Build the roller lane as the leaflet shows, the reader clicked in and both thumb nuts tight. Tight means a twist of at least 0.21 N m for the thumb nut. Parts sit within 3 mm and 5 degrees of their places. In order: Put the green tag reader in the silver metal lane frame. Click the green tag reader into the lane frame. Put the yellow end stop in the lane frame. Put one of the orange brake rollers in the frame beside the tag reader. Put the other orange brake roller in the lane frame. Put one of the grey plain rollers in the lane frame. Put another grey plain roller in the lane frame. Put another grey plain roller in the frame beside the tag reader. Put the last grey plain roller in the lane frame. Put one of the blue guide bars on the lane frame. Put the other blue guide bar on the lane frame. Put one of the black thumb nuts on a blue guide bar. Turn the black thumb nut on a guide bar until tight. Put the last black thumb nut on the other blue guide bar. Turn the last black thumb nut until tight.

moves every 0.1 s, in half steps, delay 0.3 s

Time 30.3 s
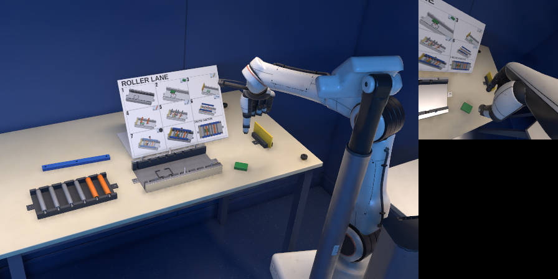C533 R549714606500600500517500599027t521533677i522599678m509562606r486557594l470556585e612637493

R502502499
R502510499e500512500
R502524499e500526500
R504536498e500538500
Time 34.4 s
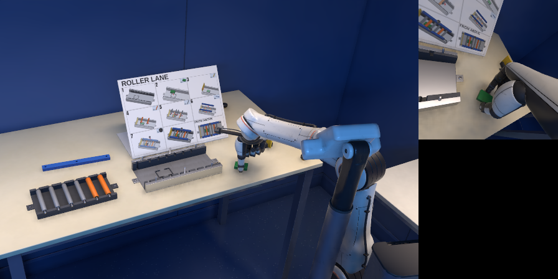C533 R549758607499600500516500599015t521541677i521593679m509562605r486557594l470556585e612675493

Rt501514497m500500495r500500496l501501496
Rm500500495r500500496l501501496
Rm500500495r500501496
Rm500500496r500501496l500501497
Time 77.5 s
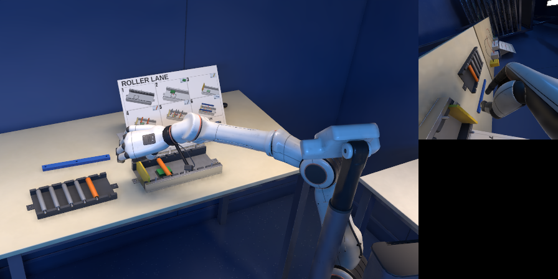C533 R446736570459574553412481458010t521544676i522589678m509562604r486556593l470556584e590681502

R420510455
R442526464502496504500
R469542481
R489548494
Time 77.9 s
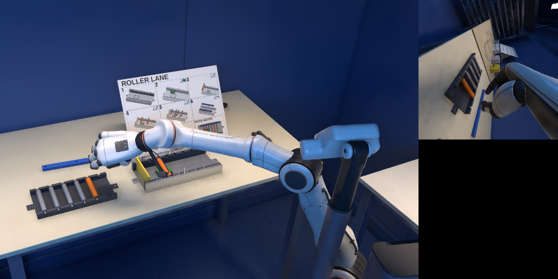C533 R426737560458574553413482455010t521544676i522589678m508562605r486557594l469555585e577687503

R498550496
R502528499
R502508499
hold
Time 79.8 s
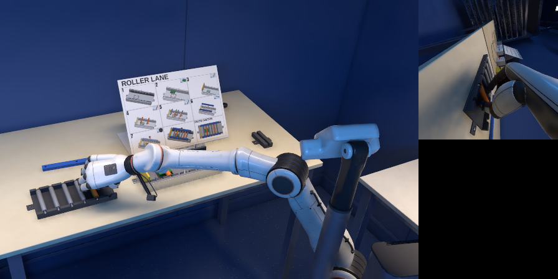C533 R419756556456573553414481453009t521545676i524588678m506562606r486557594l469555585e569692504

Rt500498500i500497500
Rt500499500i499501500
Rt501504499i500497499m501500499r500501499l501500499
Rt501509498i500493497m502499495r500500496l501501496
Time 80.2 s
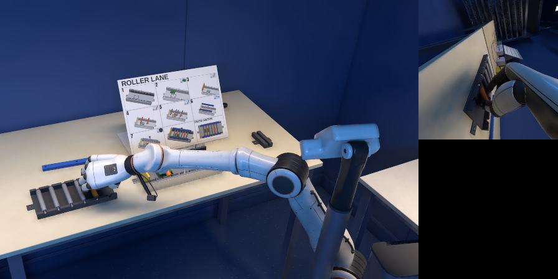C533 R419756556456573553414481453004t521548676i526584678m506562606r486557594l469555585e569692504

Rt501511497i500490496
Ri500491497m501500495r500500496l501501496
Rm501500495r500500496l501501496
Ri500492498r500500496
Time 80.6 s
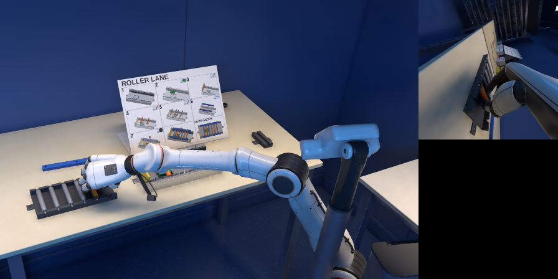C533 R419756556456573553414481453003t521548676i525583678m507562604r486557593l470555583e569692504

Rm501500496r500501496l500501497
R502496499i499492497m501500496r500501496l500501497
R502492499
R502482499m500500496r499501496l500501497
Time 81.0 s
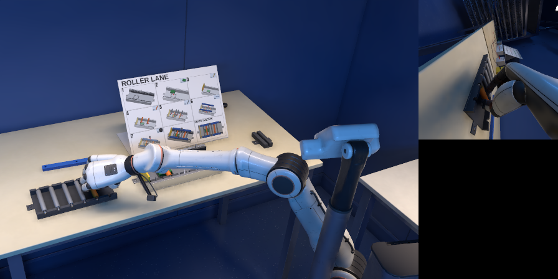C533 R419756556456573553414481453002t521549676i525582677m508562598r486557588l470557579e569692504

R502458499
R504434500m500501497r499501497l500501498
R514424507
R529426516m500502498r500502499l500501499
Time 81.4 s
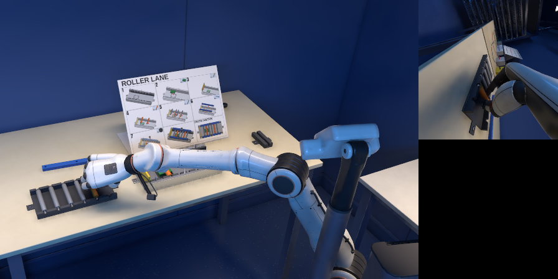C533 R419755556456573553414481453002t520549676i523582677m509562593r486558583l470558575e569692504

R555450530
R580478541
R592494549501500497500t501509498m500500499r499502499
R592498549
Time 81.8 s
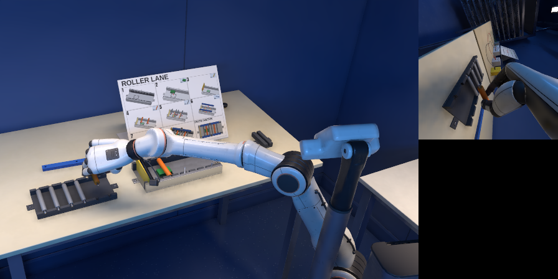C533 R422740558456572553414481453003t520549676i523582677m509563590r486559580l469559573e573690504

R593500551
R592500549499500498500
R595502550
R593502551
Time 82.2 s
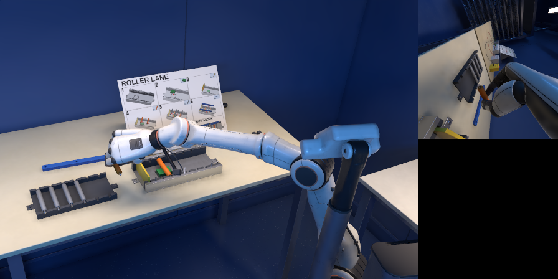C533 R440737568456572553414482453003t520549676i523582677m509564589r485561579l469560572e586683503

R592502549
R595500550
R595500550t500509497
R594500552
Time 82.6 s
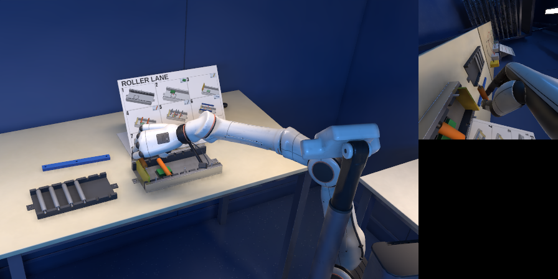C533 R458737577455572553414481453003t520549676i523582677m509564589r485561579l469560572e597679502

R593502551
R590502550500500496500
R581512545
R566522534
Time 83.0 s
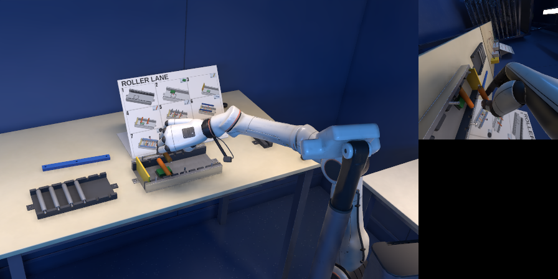C533 R480737589455572553414482453003t519549676i523582677m509564589r485561579l469560572e605676500

R542536521
R520540511
R509528505
R504510500
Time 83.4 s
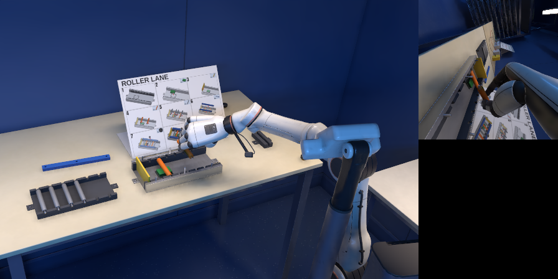C533 R496739598456572553414483452003t519549676i523582677m509564589r485561579l469560572e609676500

hold
hold
R503508497499504494500
R504516494498506490500
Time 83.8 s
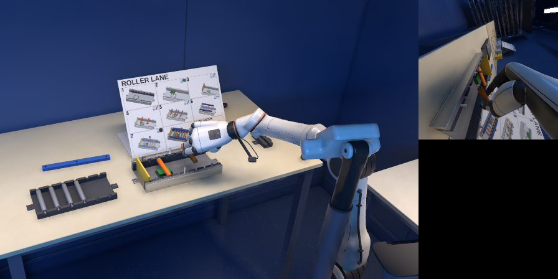C533 R500746600457573553414483452003t519549676i523582677m509564589r485561579l469560572e609676501

R503516492499504492500
R503514497
R502512499
R502510499
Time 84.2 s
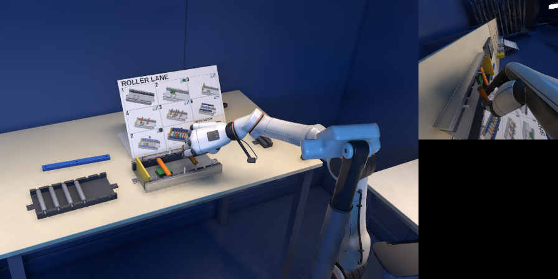C533 R500748600461575553412486455003t519549676i523582677m509564589r485561579l469560572e608676501

R504506498
R504506498
R502506499
R502506499
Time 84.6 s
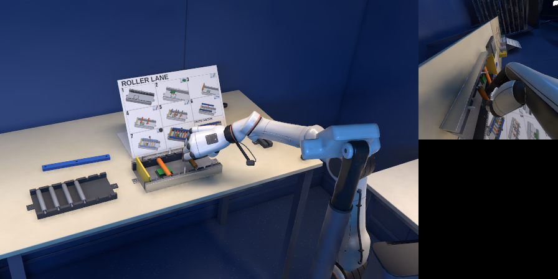C533 R500751599462576554411488455003t519549676i523582677m509564589r485561579l469560572e608676501

R502506499
R502506499501500502500t500509498i502491498
hold
hold
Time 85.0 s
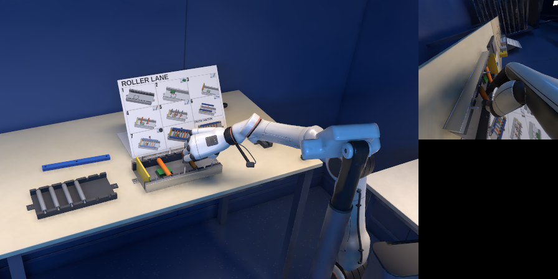C533 R500753599462576554411488455003t519549676i523582677m509564589r485561579l469560572e608676502

hold
hold
hold
Rt501507498i501493498
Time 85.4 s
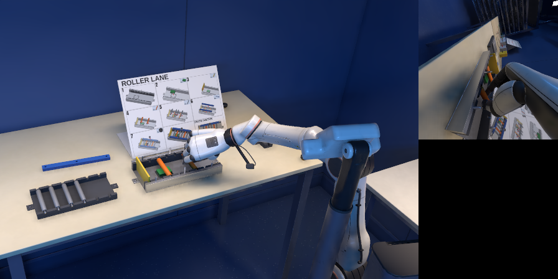C533 R500754599462575554412487455003t518549676i523582678m509564589r485561579l469560572e608676502

Rt500502499i500498499
Rt500499500i500501500
Rt500499500i500501500
Rt500498500i500502500
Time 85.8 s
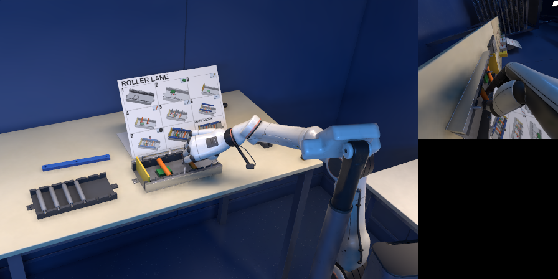C533 R500754599462575554411487455003t518549676i523582678m509564589r485561579l469560572e608676502

hold
hold
hold
Ri500501500m500500501r500500501l500500501
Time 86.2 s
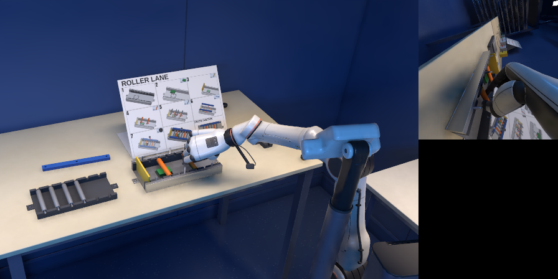C533 R500754599462575554412487455005t518548676i523584678m509564589r485561579l469560572e608676502

R504496498t502500500i499501500m500500503r500499502l500500504
R504494498i499501500m500498510r501497508l500497507
R502492499t503499501i499501500m500499506r501498505l501496508
R502490499m499499510r500498509l501497506
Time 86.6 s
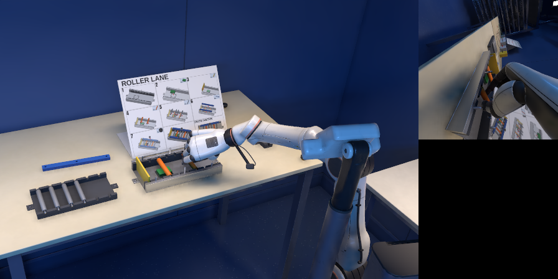C533 R500754599462575554412487455007t518547676i523585678m509564589r485561579l469560572e608676502

R502488499m499500508r500499507l501500502
R502482499r500499506l501500502
R502460499l501500502
R499434498500500500500m500500502
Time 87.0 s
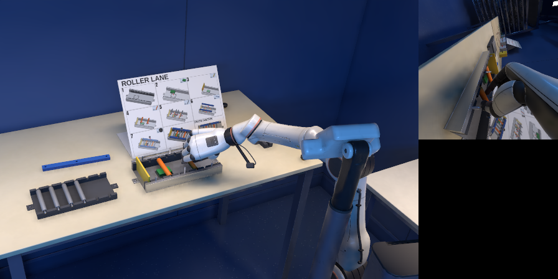C533 R500753599462575554412487455008t520546676i522587678m509562597r486559586l469556580e608676502

R481426487r500500501l501499502
R455436474498500501500
R433464462
R416486454498498501500
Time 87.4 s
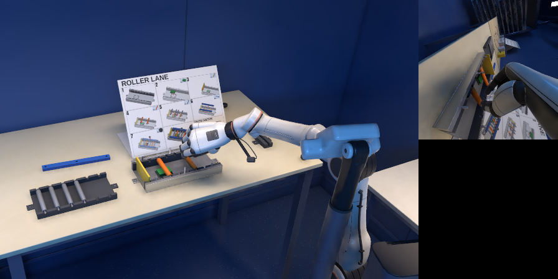C533 R500745599462575554412487455008t521546677i522587678m509562605r486557593l470556583e609676500

R409498449498498501500
R407498449498498501500
R406498448497498503500
R408498447
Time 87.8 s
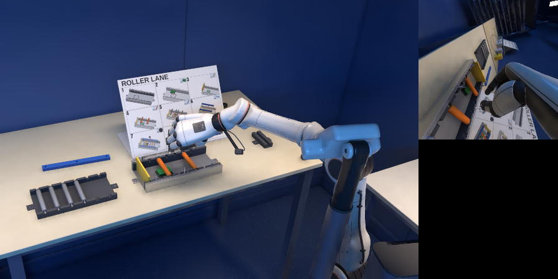C533 R486736592462576552412487455008t521546677i522587678m509562606r486557594l470555585e606676500

R408498447499498503500
R409496449497498503500
R406498448
R406498448499496503500
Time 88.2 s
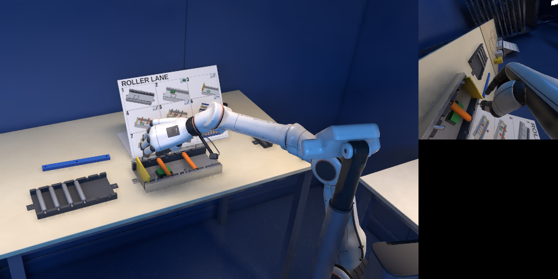C533 R468736582462577550412486455008t521546677i522587678m509562606r486557594l470555585e597679502

R407498449499496503500
R407498449498498505500
R409498449498498505500
R409498449
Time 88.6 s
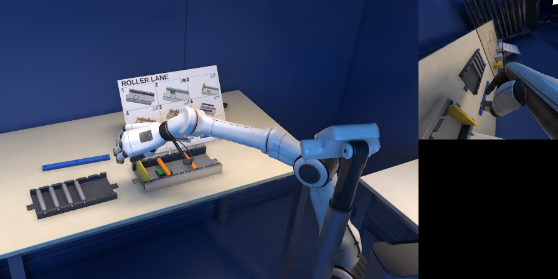C533 R444736570461579548412485454008t521546677i522587678m509562606r486557594l470555585e585683505

R409504449497498503500
R420512455
R441528467500498504500
R468542482
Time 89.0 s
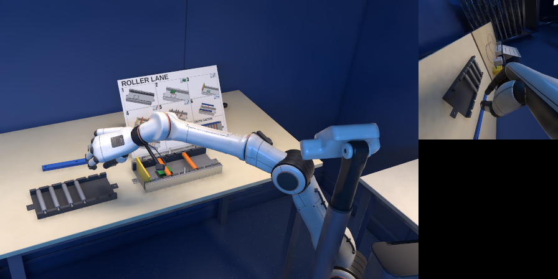C533 R426736560460579547413483454008t521546677i522587678m509562606r486557594l470555585e571692506

R489548494
R499550498
R502532499
hold
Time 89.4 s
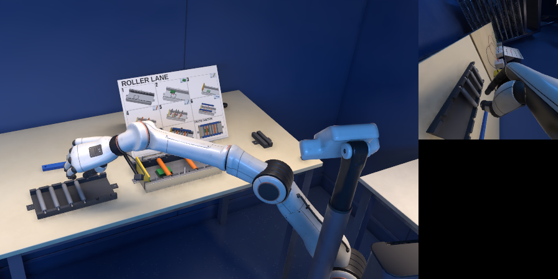C533 R411741552460580545413483454008t521546677i522587678m509562606r486557594l470555585e560700506

hold
hold
R504512498
R504526498498498501500
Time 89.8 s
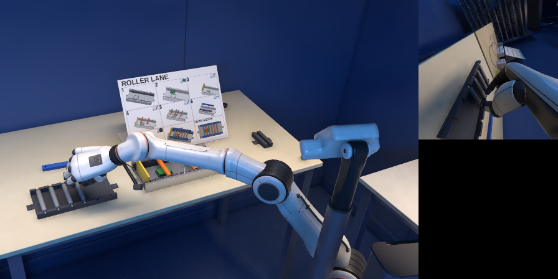C533 R410749551459579546413482454008t521546677i522587678m509562606r486557594l470555585e561700506

R502532499
R503526501
R504516498
hold
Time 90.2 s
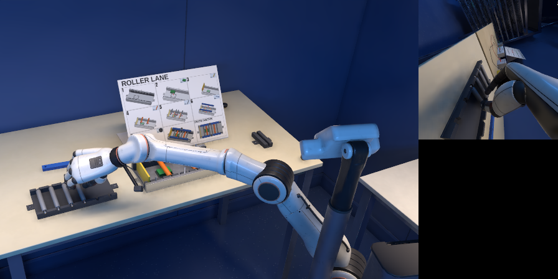C533 R410752551458579545414481453008t521546677i522587678m509562606r486557594l470555585e561700506

R502498499
hold
Rt501503500i500498500
Rt500505500i500496500
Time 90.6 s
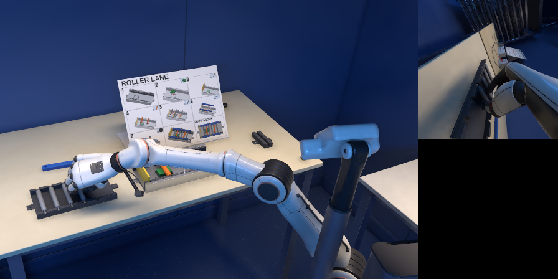C533 R410756551458579545414481453008t521546677i522587678m509562606r486557594l470555585e561700506

Rt500505500i500496500
Rt500505500i500495500
Rt500500499i500495500
Rt500502499i500498499
Rt501507498i501495498m500500498r500500498l500501498
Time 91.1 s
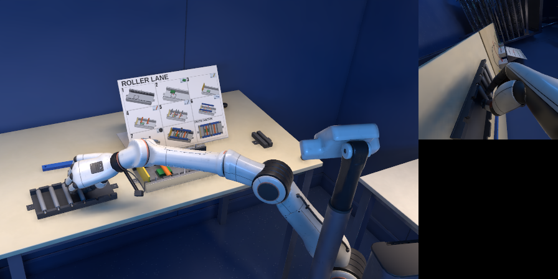C533 R410756551458579544414481453002t521549677i523584678m509562606r486557594l470555585e560700506

Rt501512497i501492497m500499495r500500496l501500496
Rt501513497i501490497r500500496l501501496
Rm500500495r500500496l501501496
Rm500500495r500500496l501501496
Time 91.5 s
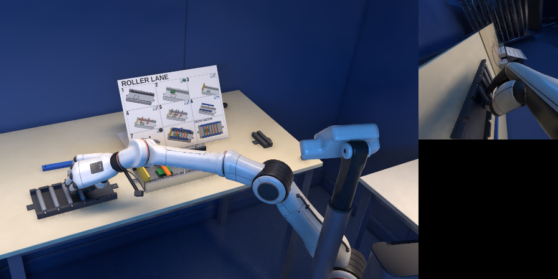C533 R410756551458579544414481453001t521550677i523582678m509562605r486557594l470555584e560700506

Ri502490497r499500496
Rm500500496r499501496l500501497
R502496499m500500496r500501496l500501497
R502492499
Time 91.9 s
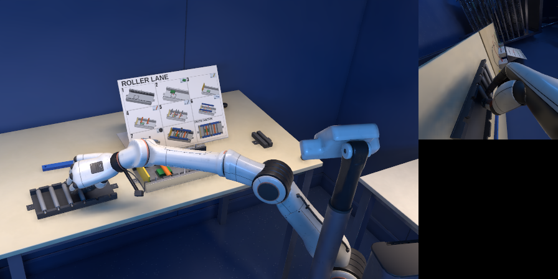C533 R410756551458579544414481453000t521551677i523582678m509562599r486557588l470557579e560700506

R502482499m500500496r500501496l500501497
R502454499
R504430500m500501496r499501497
R518420507
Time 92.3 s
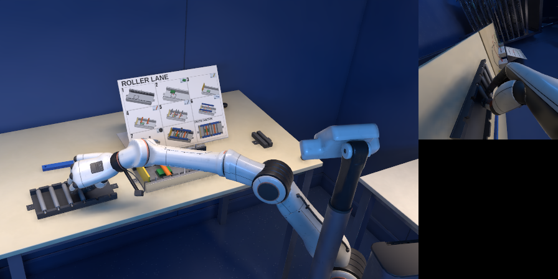C533 R410756551458579544414481453000t521551677i523582678m509562595r486558584l470558575e560700506

R537428519m500502498r499502499l500501499
R563454533
R588480544499500503500
R598496553r500502499
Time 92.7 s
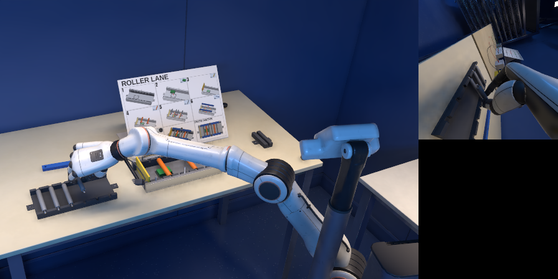C533 R410745552458579544414481453000t521552677i523582678m509563590r486558580l469559573e562699506

R598498553498500501500
R597502551497500499500
R600502552497500499500
R596500549497500499500
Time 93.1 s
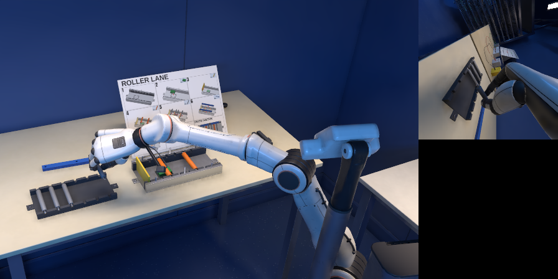C533 R428737561456578545414479453000t521552677i523582678m509564589r486560580l469560572e576689506

R598500553497502499500
R597500551497502499500
R597502551497500499500
R598502553498500501500
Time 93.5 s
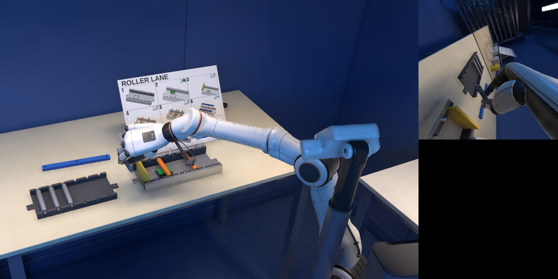C533 R447737571455578544415478453000t521552677i523582678m509564589r486561579l469560572e589682505

R598502553
R601500554
R598500553497500499500
R595500552
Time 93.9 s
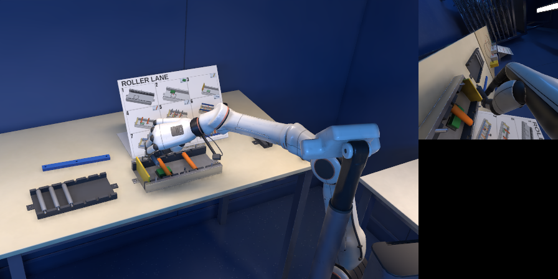C533 R468737582454578543415476453000t521552677i523582678m509564589r486561579l469560572e599678504

R595504552497502499500
R587510547t502511496
R574522539497500499500
R549536526
